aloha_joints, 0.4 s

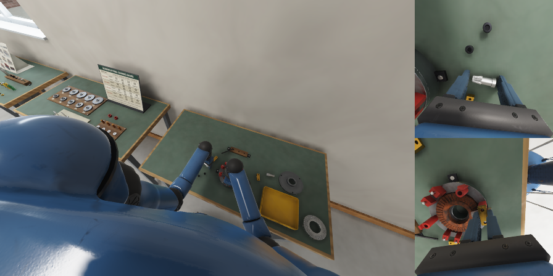R joints -38 4 96 0 -100 -52, 382 18 945, 0 0 -100, -100 0 0, 17. L joints -3 4 83 0 -88 -11, 458 198 875, 0 0 -100, 22 97 0, 62. Torso joints 844. Base. Camera 96 29 1759, 53 23 -82, 40 -92 0
[-0.044, 0.072, 1.456, 0.005, -1.528, -0.183, 0.66, -0.659, 0.070, 1.679, -0.001, -1.747, -0.914, 0.18, 0.844, 0.000, 0.000, 0.000]

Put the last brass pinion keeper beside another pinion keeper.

[-0.047, 0.062, 1.573, 0.005, -1.634, -0.180, 0.66, -0.660, 0.070, 1.707, 0.000, -1.775, -0.912, 0.00, 0.844, 0.000, 0.000, 0.000]
